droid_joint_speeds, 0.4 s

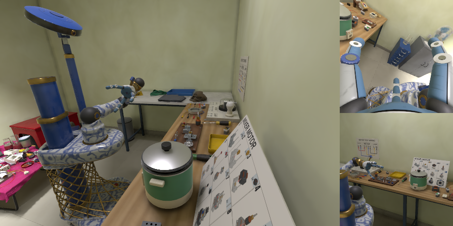R joints -73 95 -125 124 12 69 139, 289 -115 275, -34 -92 -21, -94 35 1, 142, tips 0 -82 147, 71 41 147, -71 41 147. Torso joints 397. Base. Camera 540 -933 467, 3 94 -33, 100 -5 -5

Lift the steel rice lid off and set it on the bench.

[0.00, -0.01, -0.01, 0.00, -0.01, 0.00, -0.01, 0.00, 0.000, 0.000, 0.000, 0.000, 0.000, 0.000, 0.000, 0.000, 0.000, 0.082, 0.000, 0.000, 0.000]
